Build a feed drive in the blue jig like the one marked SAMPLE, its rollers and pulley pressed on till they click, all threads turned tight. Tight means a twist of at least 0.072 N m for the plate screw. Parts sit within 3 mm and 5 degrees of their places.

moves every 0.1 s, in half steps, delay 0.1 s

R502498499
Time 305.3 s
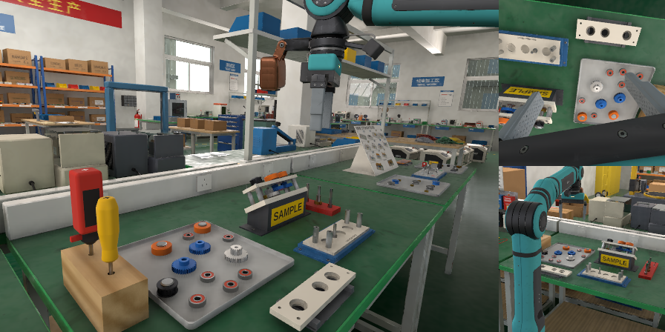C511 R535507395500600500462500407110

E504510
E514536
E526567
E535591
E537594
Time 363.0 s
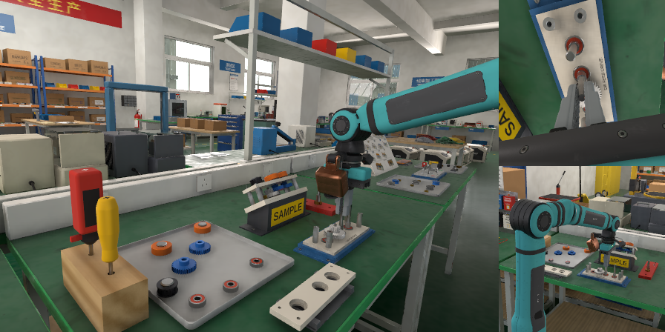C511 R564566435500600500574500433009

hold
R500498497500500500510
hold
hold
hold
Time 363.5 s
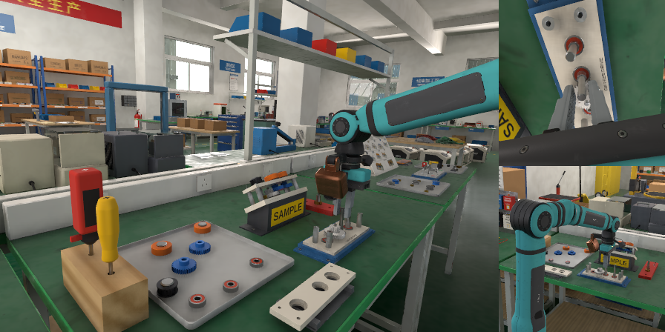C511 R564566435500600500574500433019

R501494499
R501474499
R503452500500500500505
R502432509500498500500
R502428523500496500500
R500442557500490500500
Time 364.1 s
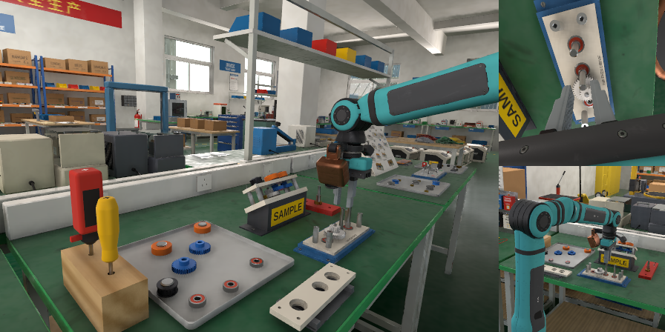C511 R564556437500600500575500434024

R500462588500486500500
R500482611500482500500
R500490621500480500500
R501496623500480500500
R501500622502480499500
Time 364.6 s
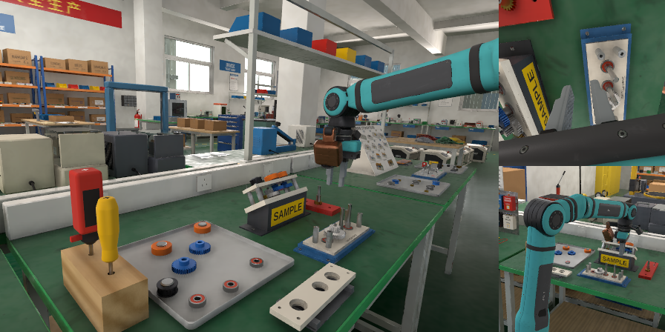C511 R564551462500600499583500445024

R501506621503480501500
R502512621503480501500
R502518619502482499500
R500520611502484499500
R500516585502486499500
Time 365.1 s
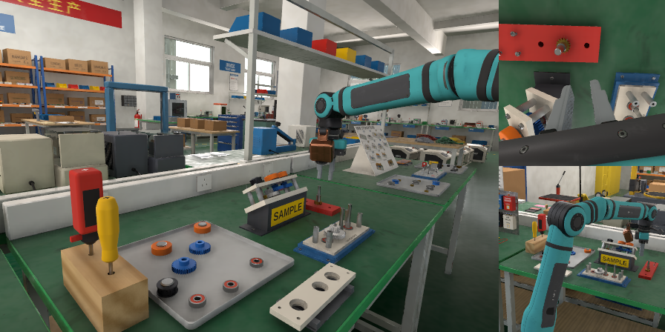C511 R564555492500600499591500459024

R500510557503490501500
R501504528
hold
R502498499500500500500
hold
hold
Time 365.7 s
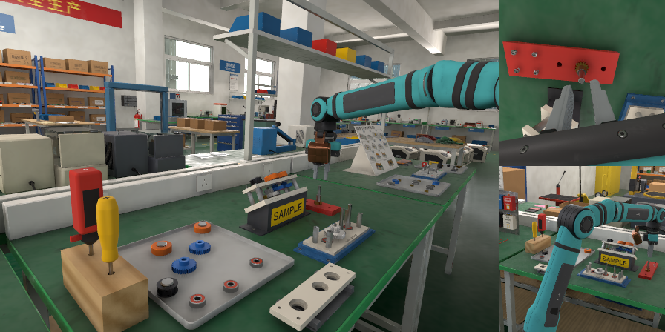C511 R564556498500600500593500462024

R499516498
R499536498
R499552498
R501552497
R501536497
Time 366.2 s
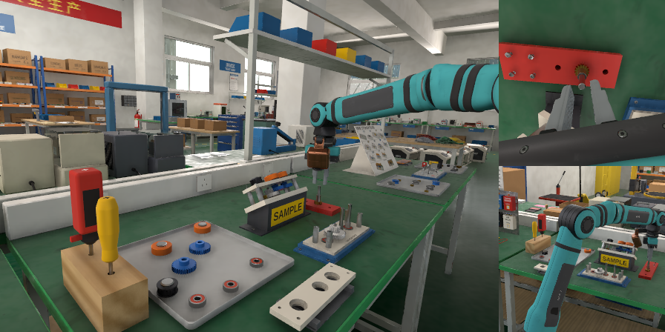C511 R564563498500600500592500462024

R501520497
hold
R501500497
hold
R501496497500500500476
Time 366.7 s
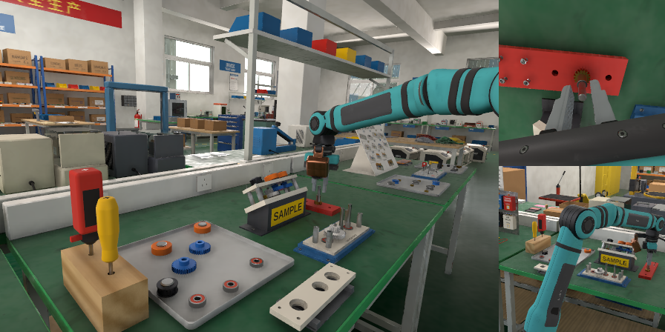C511 R564568498500600500593500462024

hold
hold
hold
R501490497
R501476497
R501458493
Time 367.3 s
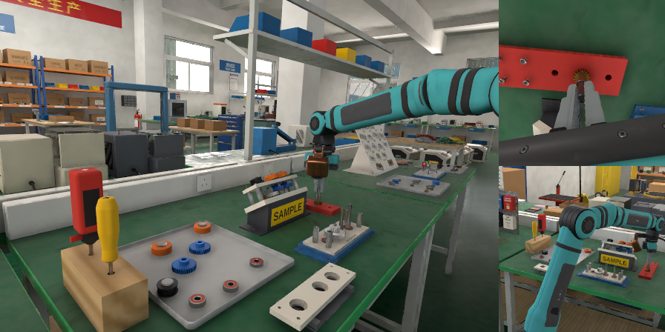C511 R564567498500600500593500462009

R501438487
R496432463500504500500
R490440428500510500500
R485454396500514500500
R483464378500516500500
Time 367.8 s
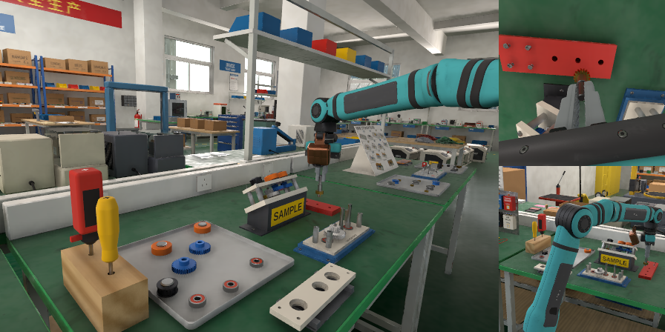C511 R562554487500600500590500457009

R481474372500516500500
R479480369500516500500
R479484368500516500500
R480486369498516501500
R481486369498518501500
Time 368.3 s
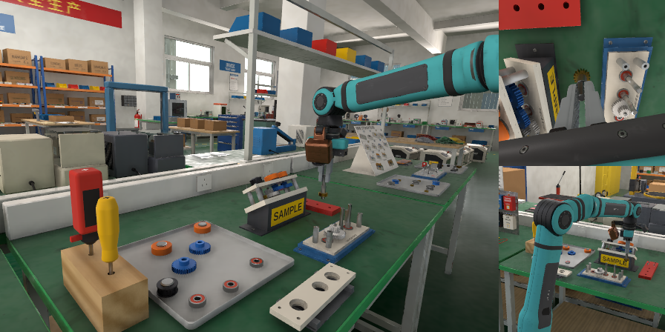C511 R558550460500600501585500447009

R481488367498518501500
R480494368498518501500
R483506371498516501500
R485514390498514501500
R488516416500510500500
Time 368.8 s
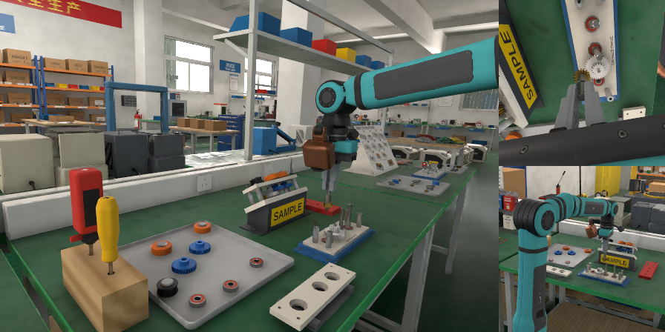C511 R553550431500600500577500436009

R491510450500506500500
R496504477
hold
hold
hold
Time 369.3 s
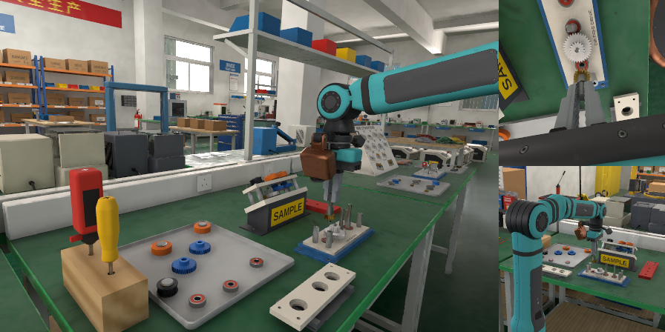C511 R552552422500600500574500433009

R501510499500494500500
R501524499500490500500
R503538497500486500500
R502544496500488500500
R502542496500492500500
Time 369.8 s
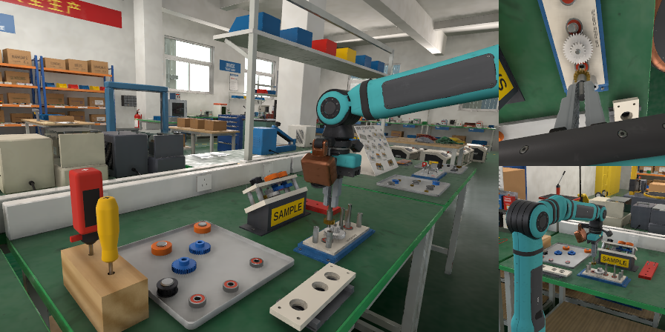C511 R552558422500600500579500439009

R500534497
R502522499
R502514499
R502512499
R502512499
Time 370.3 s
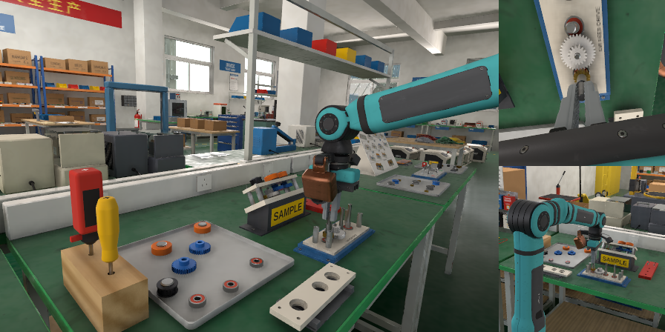C511 R552565422500600500580500440009

R502508499
hold
hold
hold
R500498497500500500510
hold
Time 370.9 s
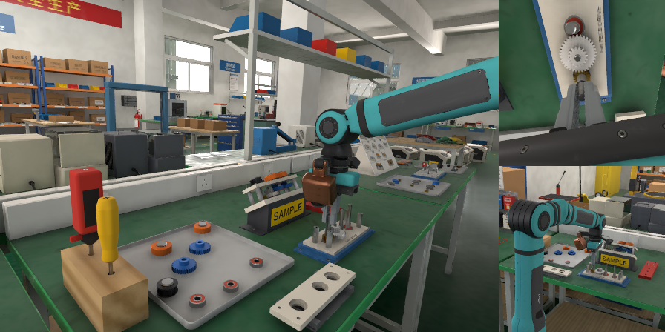C511 R552566422500600500580500440010

hold
hold
R502494499
R502472499
R499448498500500500517
R488432497
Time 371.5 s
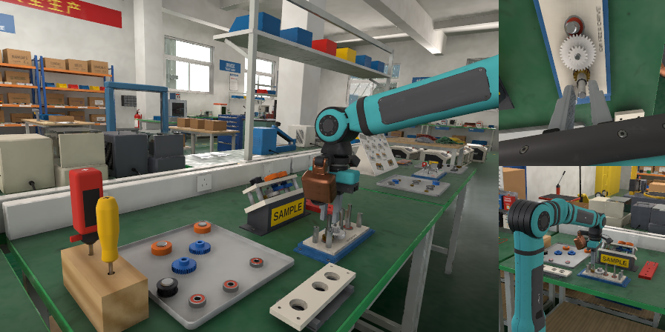C511 R551560422500600500580500440033

R468434494
R433456491500502500500
R400482488
R379508484500504500500
R373522482500504500500
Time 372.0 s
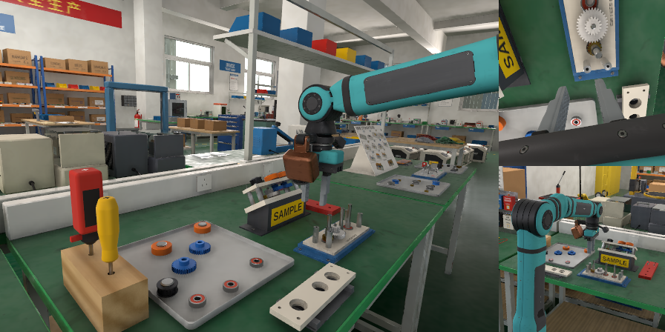C511 R532554420501600500579499438036

R374528481501506502500
R374532483
R374532484500504503500
R372534483498504501500
R374534482498504501500
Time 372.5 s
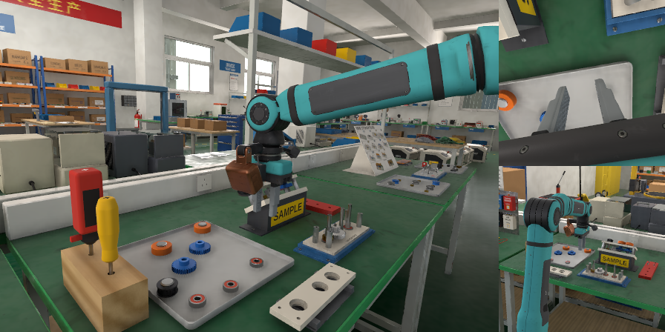C511 R505561416501600500576499436036

R375536482501504502500
R377536482501504502500
R383534484500504503500
R406528487
R435520491500502503500
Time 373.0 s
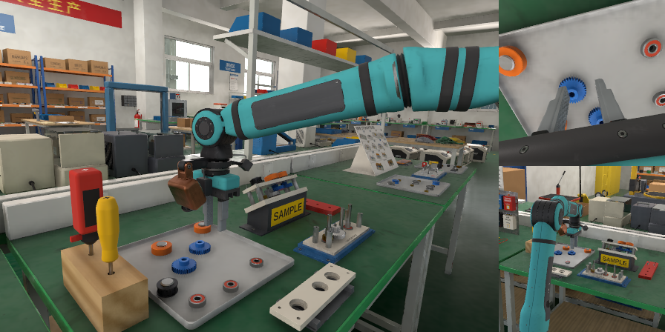C511 R478570413501600500574499433036

R466508495
hold
hold
R501498499500500500500
hold
R501500499
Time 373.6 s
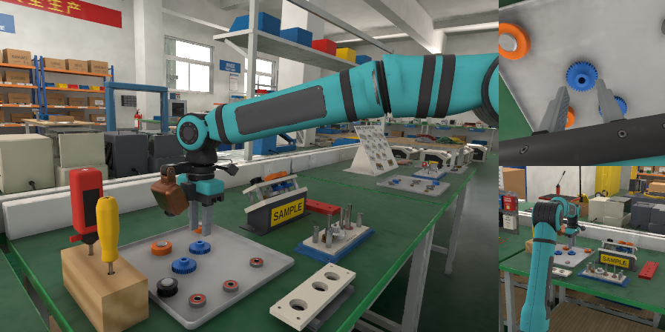C511 R473571412500600500574500433036

R503512500
R503526500
R503534500
R501534499
R501522499
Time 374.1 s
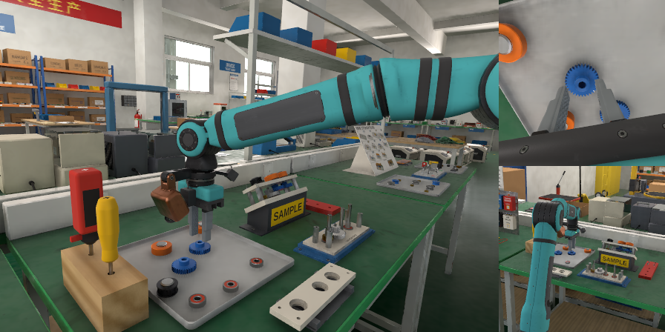C511 R473577412500600500574500433036

R501512499
hold
hold
R501498499
R501498499500500500464
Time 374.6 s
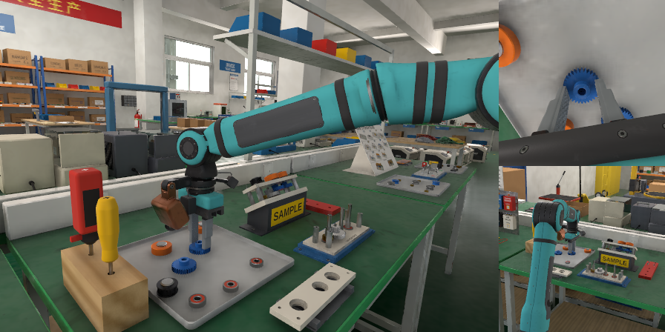C511 R473579412500600500574500433035

hold
hold
hold
R501484499
R504462499
R520444504
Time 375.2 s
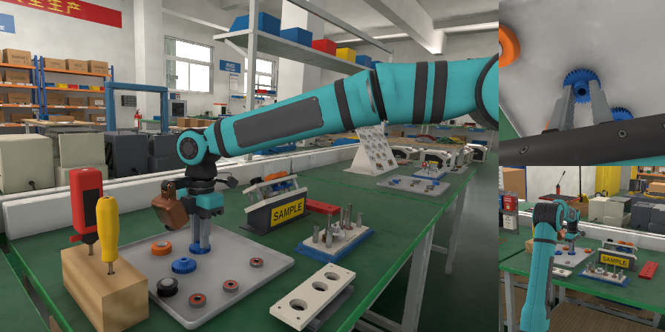C511 R473578412500600500574500433021

R545438511
R576446518
R601454525
R615460528
R622462530
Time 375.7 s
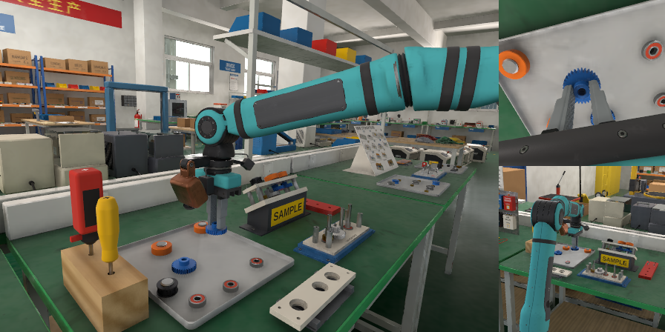C511 R488566416500600500574500433021

R622462530
R623462529
R623462529
R623462529
R622464530
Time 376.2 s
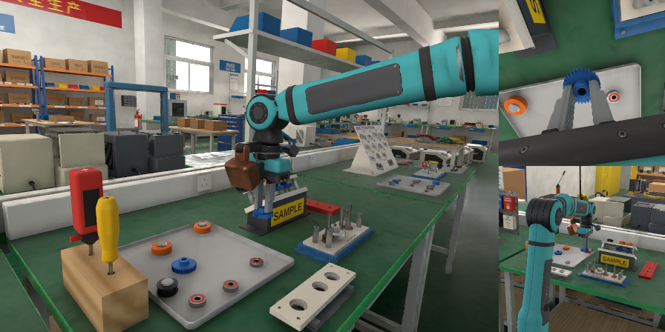C511 R519557424499600500574500433021

R622464530
R622466530
R623470529
R623482529
R622498530
